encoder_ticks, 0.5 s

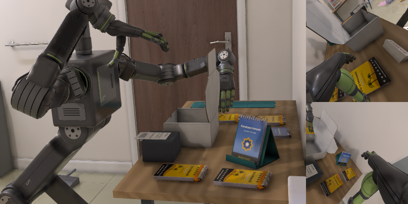R joints 108 77 -46 124 -72 94 -151, 322 -267 365, 19 9 -98, 88 43 20, 96, tips 15 -36 106, 21 130 107, 4 130 108, -13 131 104, -30 124 84. L joints 55 56 -36 73 101 -99 -76, 475 368 64, -1 0 -100, -3 100 0, 96, tips 15 18 120, 21 -111 121, 4 -112 122, -13 -113 119, -28 -110 98. Torso joints 324. Base. Camera 716 -1463 539, -28 93 -23, 96 27 -7
3276,2926,1529,3456,1229,3112,333,96,15,-36,106,21,130,107,4,130,108,-13,131,104,-30,124,84,2677,2685,1633,2877,3203,918,1189,96,15,18,120,21,-111,121,4,-112,122,-13,-113,119,-28,-110,98,324,0,0,2048

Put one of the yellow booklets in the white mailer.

3276,2927,1529,3456,1229,3112,333,96,15,-36,106,21,130,107,4,131,108,-13,131,104,-30,125,84,2610,2686,1634,2877,3192,974,1154,96,15,18,120,21,-112,122,4,-112,122,-13,-113,119,-28,-110,99,324,0,0,2048
